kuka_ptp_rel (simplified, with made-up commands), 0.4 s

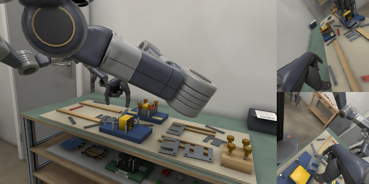R joints 48 67 -76 96 98 -84 -56, 419 -115 114, 1 -1 -100, -19 98 -1, 46, tips 15 5 124, 15 88 125, 6 44 74, -10 40 66, -22 39 59. L joints 24 70 -54 43 84 -81 -66, 633 152 89, 0 0 -100, -24 97 0, 45, tips 15 -6 124, 15 -88 125, 6 -43 75, -10 -40 66, -22 -39 60. Torso joints 560. Base. Camera -162 -511 329, 86 45 -23, 47 -88 4

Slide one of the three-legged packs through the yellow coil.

R: PTP_REL {A1 -5.70, A2 0.44, A3 0.00, A4 -2.73, A5 1.04, A6 -1.07, A7 -3.09}
R: GRIP(45.5)
L: GRIP(45.1)
